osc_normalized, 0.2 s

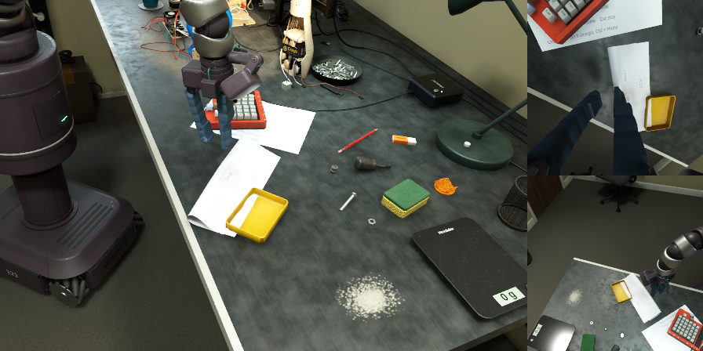R 720 -84 78, 12 1 -99, 99 2 12, 30. Camera 1069 -870 713, -23 73 -65, 93 36 8

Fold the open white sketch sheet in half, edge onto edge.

[0.027, 0.049, -0.020, 0.001, -0.031, 0.000, 0.42]
